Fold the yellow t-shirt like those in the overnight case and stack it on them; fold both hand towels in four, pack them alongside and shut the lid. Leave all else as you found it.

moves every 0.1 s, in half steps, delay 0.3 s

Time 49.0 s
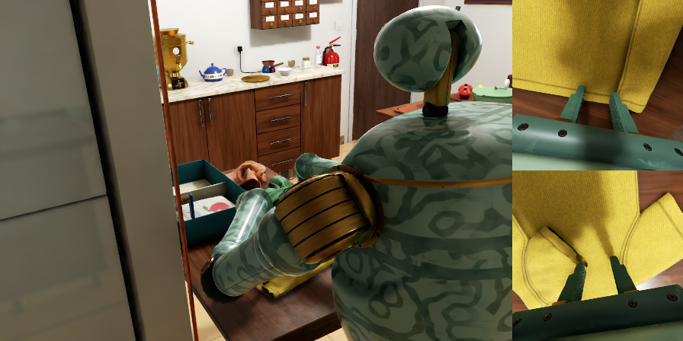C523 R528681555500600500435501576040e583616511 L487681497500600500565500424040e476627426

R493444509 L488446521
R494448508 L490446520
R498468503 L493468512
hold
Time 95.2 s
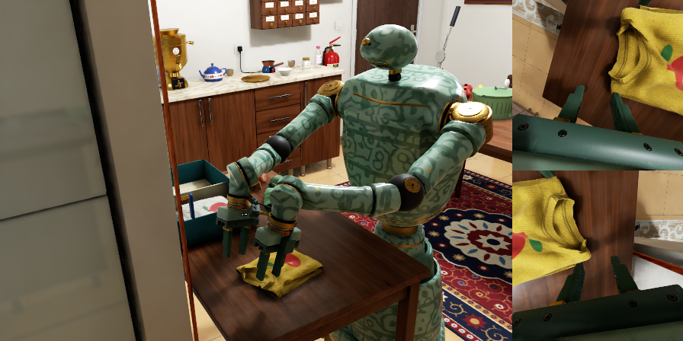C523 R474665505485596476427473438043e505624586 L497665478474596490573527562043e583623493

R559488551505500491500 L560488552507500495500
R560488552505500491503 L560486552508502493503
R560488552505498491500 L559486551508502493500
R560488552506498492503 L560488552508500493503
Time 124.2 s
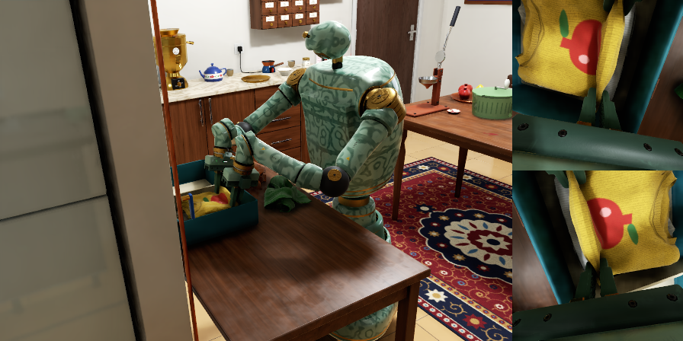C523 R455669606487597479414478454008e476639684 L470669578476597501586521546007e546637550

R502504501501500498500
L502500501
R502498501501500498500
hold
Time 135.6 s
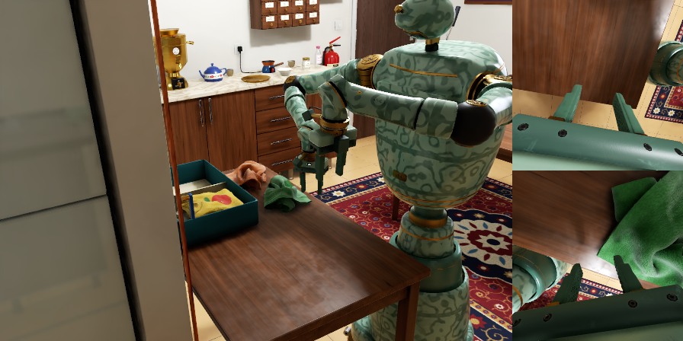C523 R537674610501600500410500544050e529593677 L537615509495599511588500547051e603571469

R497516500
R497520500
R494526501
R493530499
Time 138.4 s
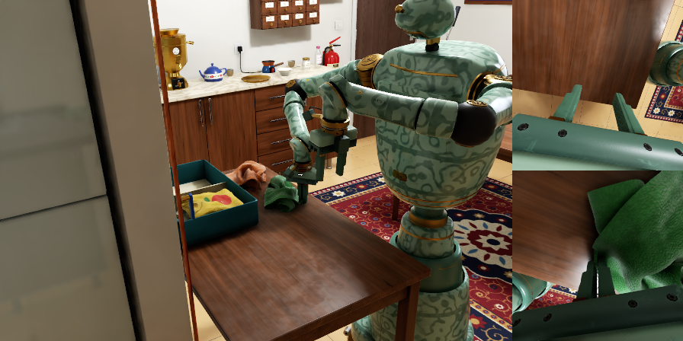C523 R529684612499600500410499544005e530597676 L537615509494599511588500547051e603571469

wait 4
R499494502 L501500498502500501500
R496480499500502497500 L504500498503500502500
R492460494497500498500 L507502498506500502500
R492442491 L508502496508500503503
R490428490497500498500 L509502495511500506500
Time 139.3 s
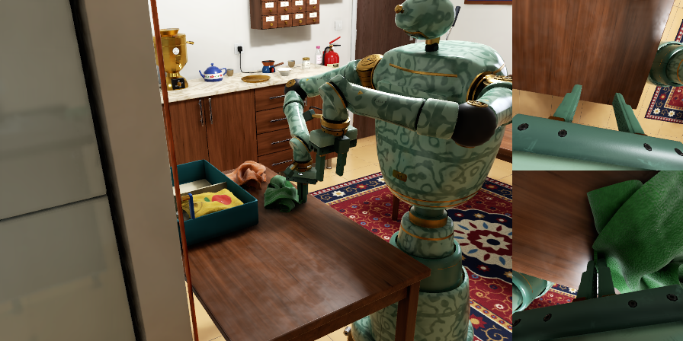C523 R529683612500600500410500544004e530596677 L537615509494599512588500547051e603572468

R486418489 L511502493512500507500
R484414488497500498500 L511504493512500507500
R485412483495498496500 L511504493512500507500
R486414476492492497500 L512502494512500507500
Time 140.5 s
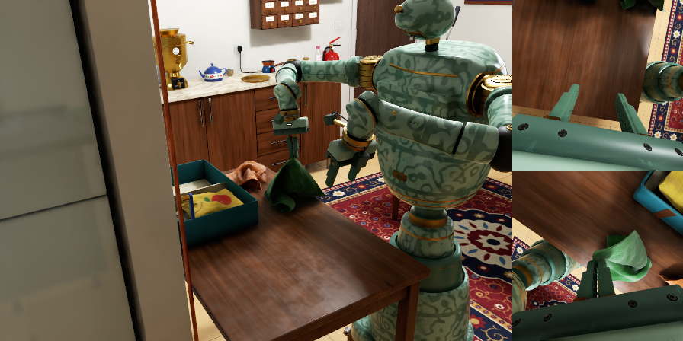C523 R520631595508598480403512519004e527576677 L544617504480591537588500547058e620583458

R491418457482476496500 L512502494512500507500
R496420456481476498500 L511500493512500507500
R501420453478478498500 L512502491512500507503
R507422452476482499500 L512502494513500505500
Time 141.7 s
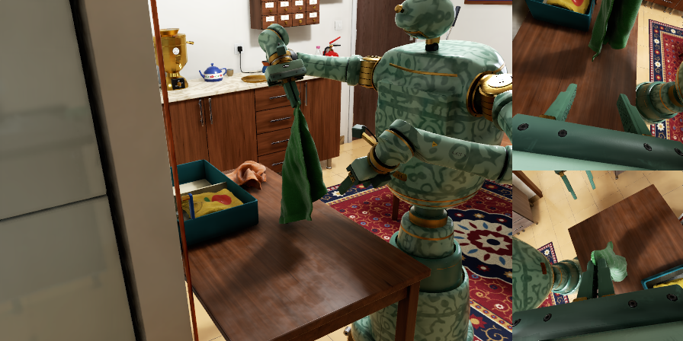C523 R522579564527578444406509467004e520566659 L551619500467573560588500548069e639592455

R512444466480490500500 L509500495509500505500
R507458475484492500500 L507500498508500503500
R506470482489492501500e498492483 L506500499506500502500
R503484492494496501500e501492496
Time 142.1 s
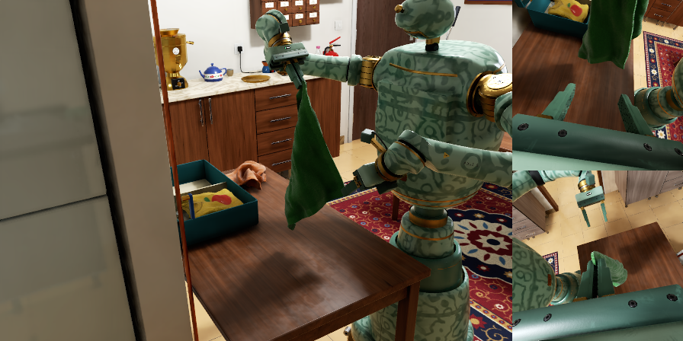C523 R524564554534568435410503456004e518564651 L553620498464566566588500548069e644594455

hold
hold
R502502501
hold
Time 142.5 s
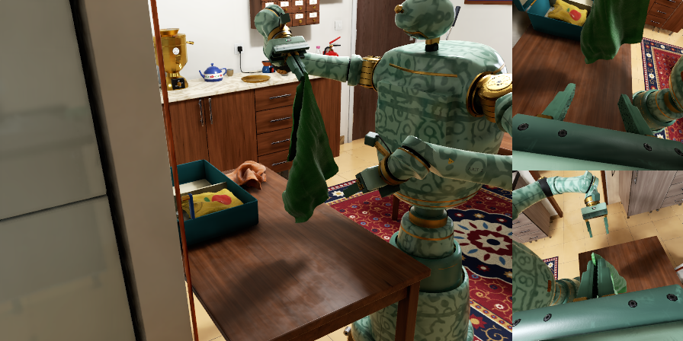C523 R525560552536565433412500453004e518562649 L553620498463564568588500548069e645594455

hold
hold
R501500498
R501500498
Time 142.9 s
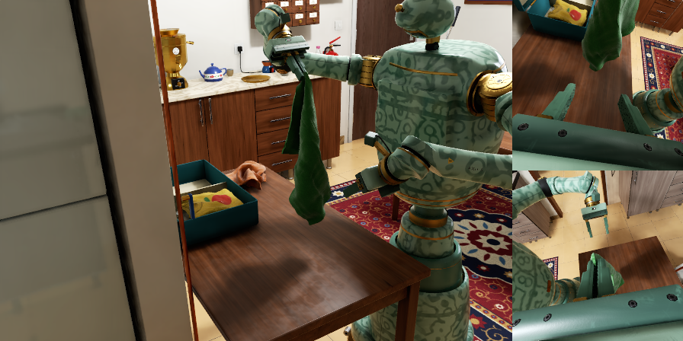C523 R525560552536565433412500453004e518562649 L553620498464564568588500548069e645594455

hold
hold
hold
hold
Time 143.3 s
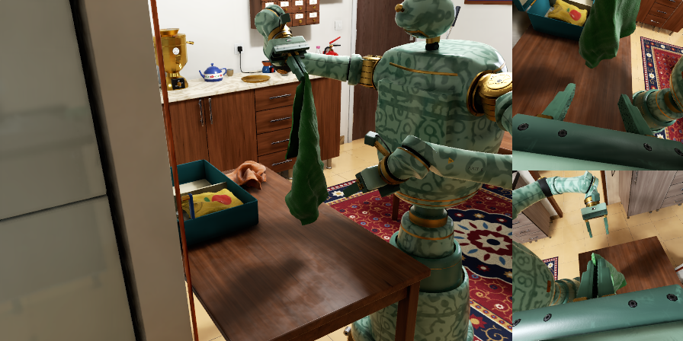C523 R525560551536565433412500453004e518562649 L553620498464564568588500548069e645594455

hold
hold
hold
hold
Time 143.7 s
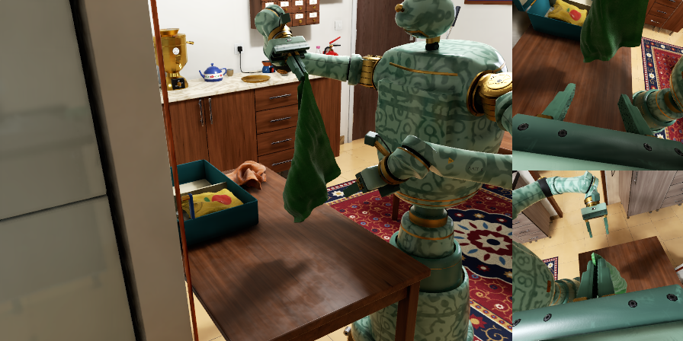C523 R525560552536565433412500453004e518562649 L553620498464564568588500548069e645594455

hold
hold
hold
hold
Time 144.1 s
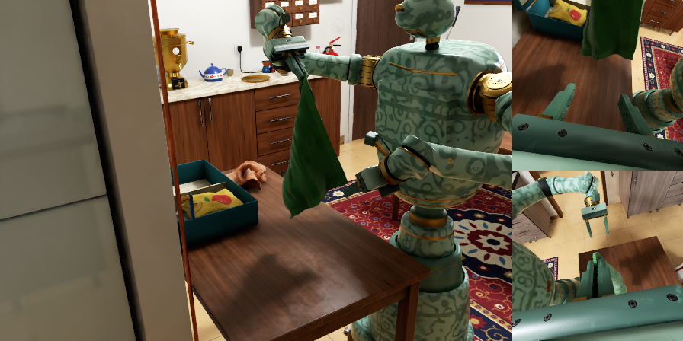C523 R525560552536565433412500453004e518562649 L553620498464564568588500548069e645594455

hold
hold
hold
hold
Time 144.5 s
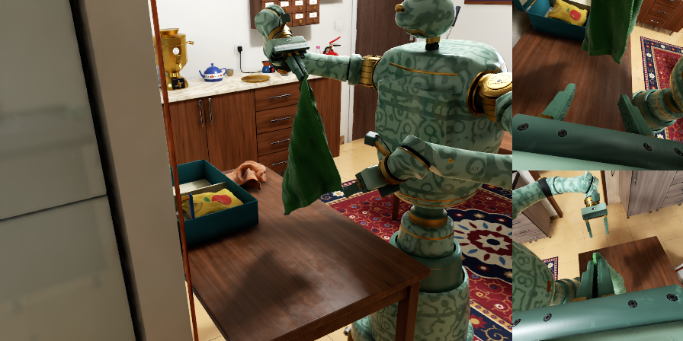C523 R525560552536565433412500453004e518562649 L553620498464564568588500548069e645594455

hold
hold
hold
hold
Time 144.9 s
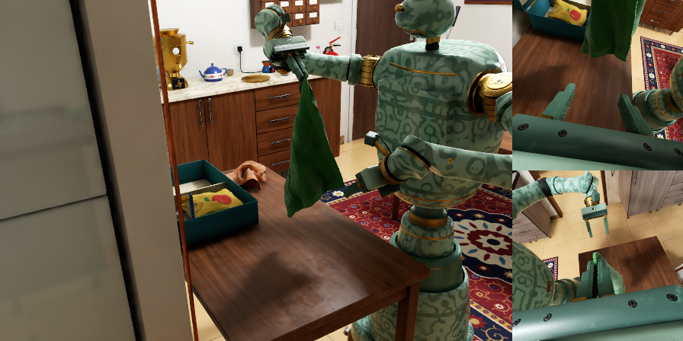C523 R525560552536565433412500453004e518562649 L553620498464564568588500548069e645594455

hold
hold
hold
hold
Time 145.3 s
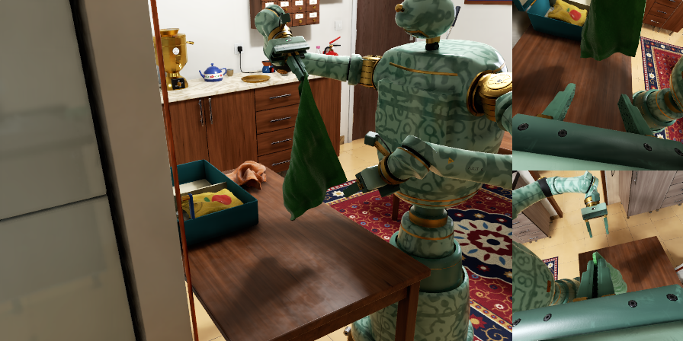C523 R525560552536565433412500453004e518562649 L553620498464564568588500548069e645594455

hold
hold
hold
hold
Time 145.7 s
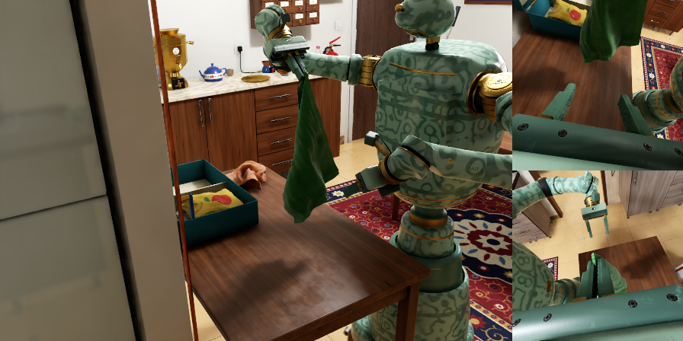C523 R525560552536565433412500453004e518562649 L553620498464564568588500548069e645594455

hold
hold
hold
hold
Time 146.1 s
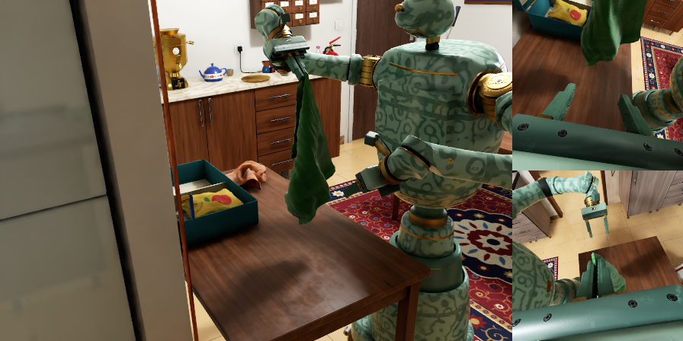C523 R525560552536565433412500453004e518562649 L553620498464564568588500548069e645594455

hold
hold
hold
hold
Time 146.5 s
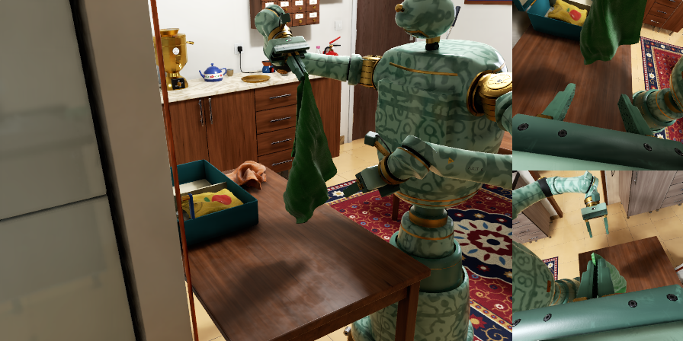C523 R525560552536565433412500453004e518562649 L553620498464564568588500548069e645594455

hold
hold
hold
hold
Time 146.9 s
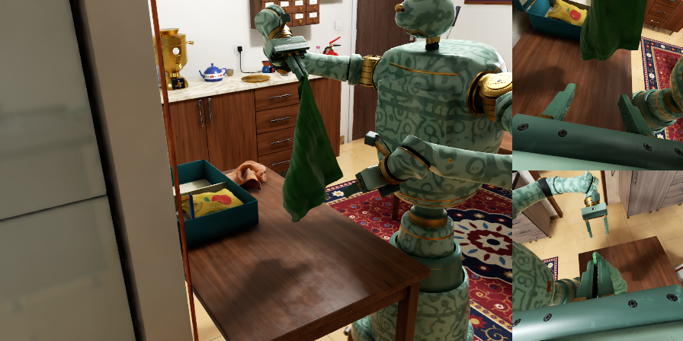C523 R525560552536565433412500453004e518562649 L553620498464564568588500548069e645594455

hold
hold
hold
hold
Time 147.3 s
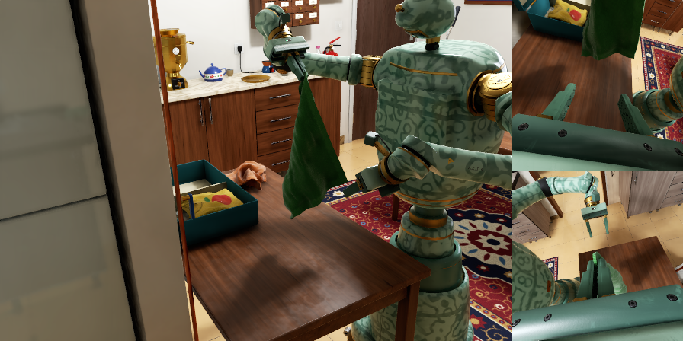C523 R525560552536565433412500453004e518562649 L553620498464564568588500548069e645594455

hold
hold
hold
hold
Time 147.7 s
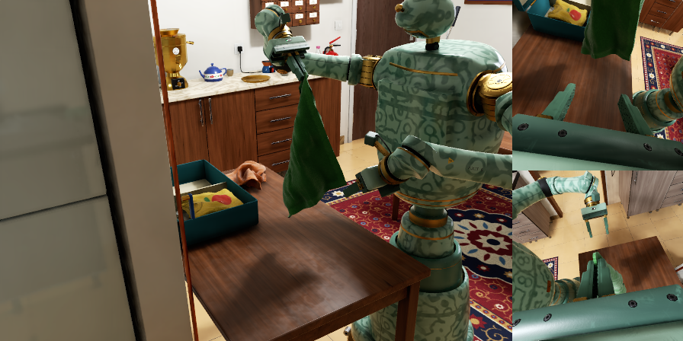C523 R525560552536565433412500453004e518562649 L553620498464564568588500548069e645594455

hold
hold
hold
hold
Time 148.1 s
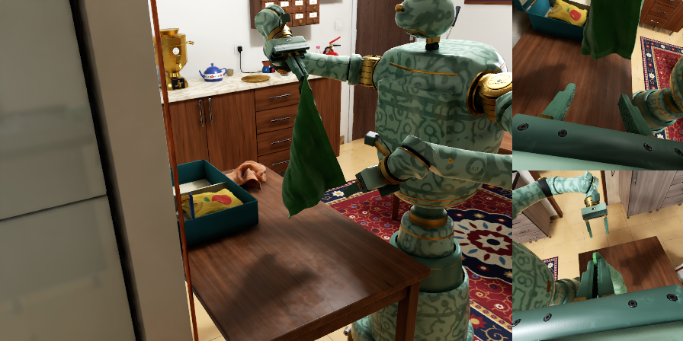C523 R525560552536565433412500453004e518562649 L553620498464564568588500548069e645594455

hold
hold
hold
hold
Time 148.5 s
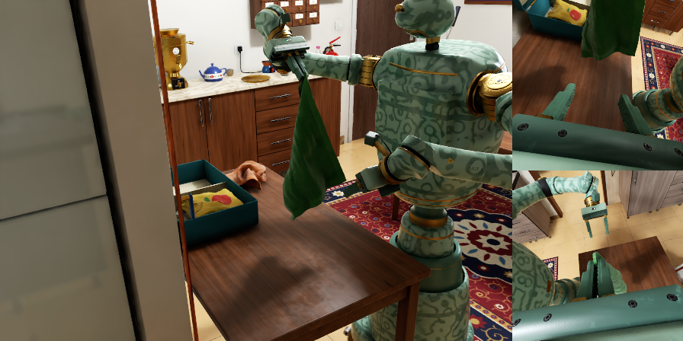C523 R525560552536565433412500453004e518562649 L553620498464564568588500548069e645594455

hold
hold
hold
hold
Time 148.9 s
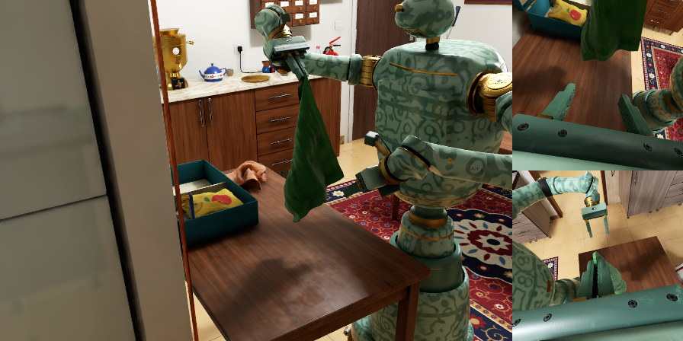C523 R525560552536565433412500453004e518562649 L553620498464564568588500548069e645594455

hold
hold
hold
hold
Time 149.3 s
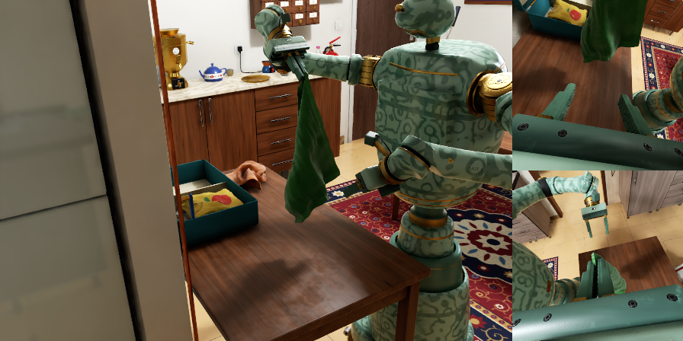C523 R525560552536565433412500453004e518562649 L553620498464564568588500548069e645594455

R500498500498502499500 L500500503
R499498502498506499500 L501502506500498503500
R499498502499510502500 L501504511503494505500
R500498503499514502500 L502504514503492505500
R500500503500518500500 L500504516505492507500
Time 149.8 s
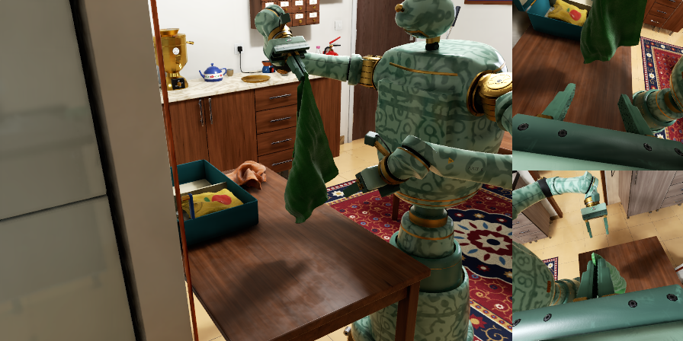C523 R525560551535564432411500454004e518562650 L553620498463564567588500548069e645594455

R498500503500520500500 L501506518507492508500
R496498502500522500500 L501508518507490508500
R496498502500524500500 L502508520505490507500
R498498503500524500500 L501508521505490507500
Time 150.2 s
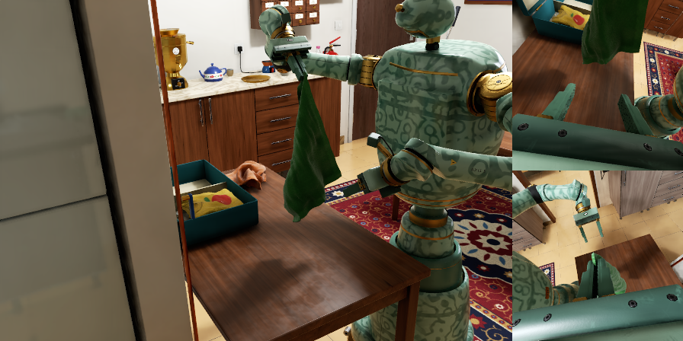C523 R524560552527564428406500465004e519562653 L553621501457560567585502553069e649596455

R498500503499524502500 L500508520507490508500
R498498503500524500500 L501506518505490509500
R498498503500524500500 L502506520505490509500
R496500505502524501500 L502508520507490508500
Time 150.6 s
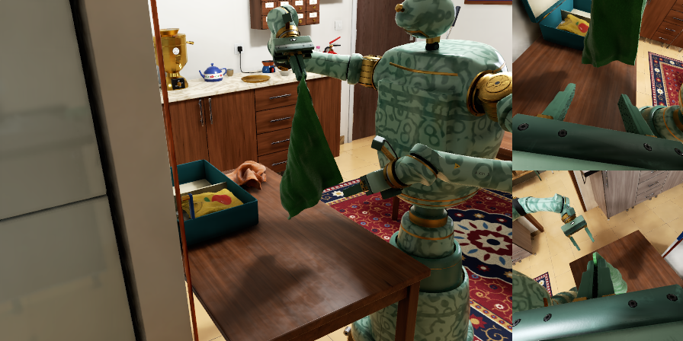C523 R524560552514564425402500482004e520560657 L553624506449555566581504559069e653598456

R496498505500524500500 L501508518507492508500
R498500503500524500500 L501508518505492507500
R498500503500522500500 L501508518505490507500
R496498505500522500500 L501508518507490508500
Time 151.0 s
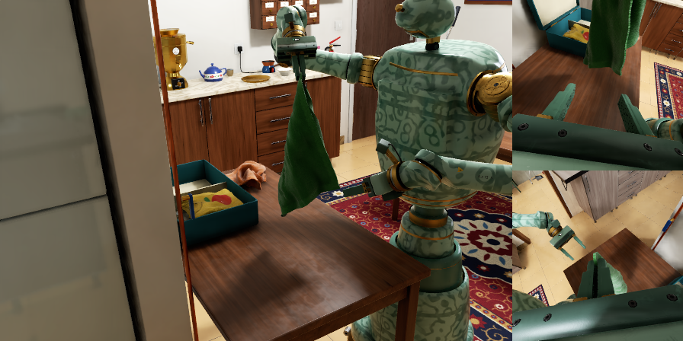C523 R523560553500564423400500499004e521557659 L553625510441548564576506565069e656600457

R496498505500524500500 L502506520507490508500
R496500505502524501500 L502506520505490507500
R496500505502524501500 L502508520505490509500
R496498505500524500500 L501508518505490509500
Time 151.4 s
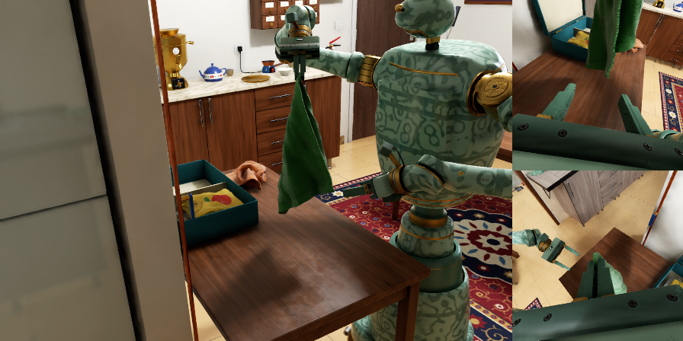C523 R522560554487564424401500516004e522554661 L553627514434542562571508570069e659602458

R496498505500524500500 L501508518507490508500
R498498506500522500500 L501508518505490507500
R498500506500524500500 L501508518505490507500
R498500506502524501500 L501506518507490508500
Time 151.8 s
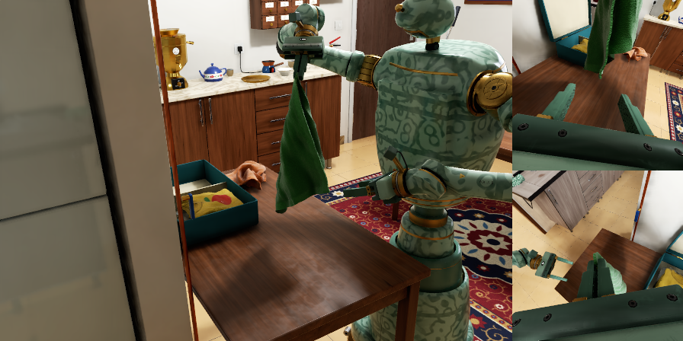C523 R521560554474564428406500534004e523550660 L554629518427535558565509576069e661605459

R498500506502524501500 L502506520507490508500e509530512
R498498506500524500500e511474493 L502506520505492509500e511538519
R496498505500522500500 L500506516505492509500e516546528
R498498506500520500500 L502504514505490507500e518544532
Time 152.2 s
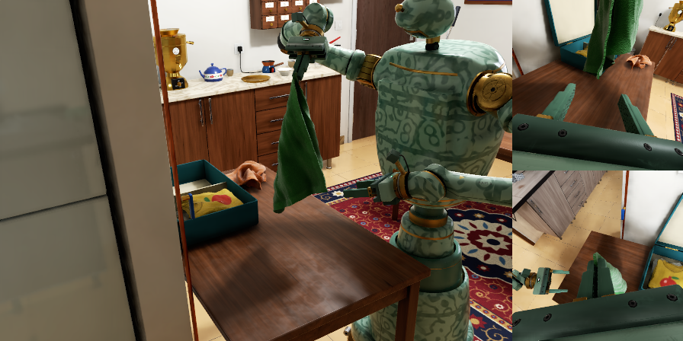C523 R520560556462564434413500550004e525546658 L554631522421528554558508581069e662610461

R498500506500516500500 L501504511503492505500e515540530
R499498504500512500500 L501504508502494504500e511530524
R499500502500510500500 L501504506
L500502503502498501500
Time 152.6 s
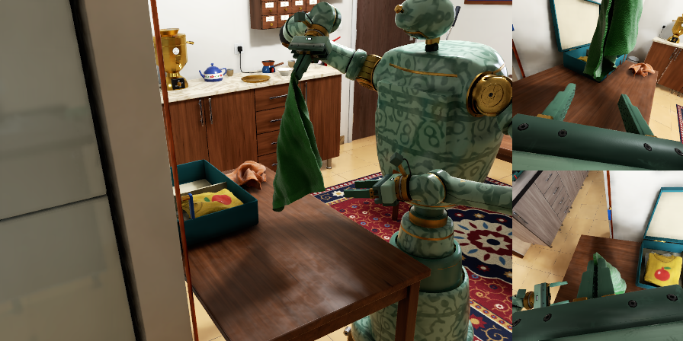C523 R520560557452564440422500563004e526541657 L554632525416522550553508585069e666619467

hold
hold
hold
hold
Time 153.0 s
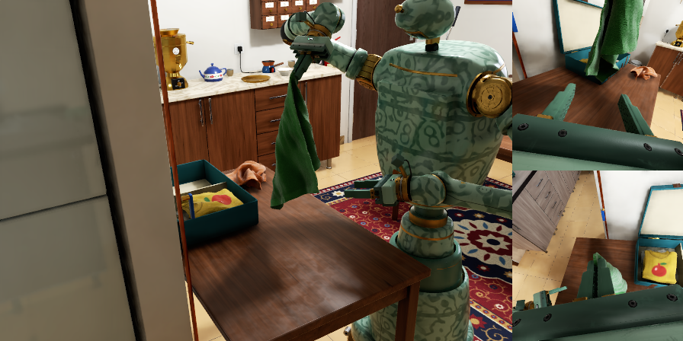C523 R519560557449564443425500567004e527539656 L554633526415520548550508586069e667622469

hold
hold
hold
hold
